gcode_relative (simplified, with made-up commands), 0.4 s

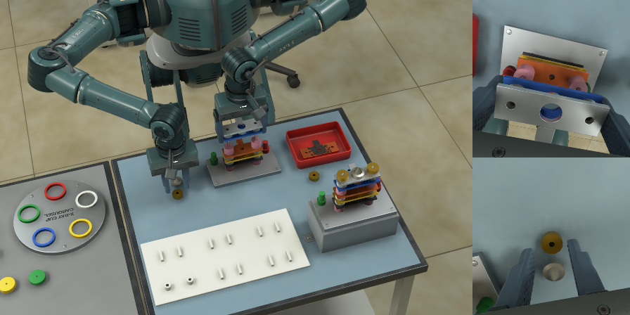R 479 -191 44, 0 0 -100, 1 -100 0, 35. L 437 -16 128, -1 0 -100, 1 -100 0, 93. Base. Camera 1688 -330 1454, -66 16 -74, 27 96 -3

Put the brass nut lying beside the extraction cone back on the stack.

T2 G91 G1 X-0.1 Y0.0 Z-9.5 A0.0 B0.0 C0.0 S83.5
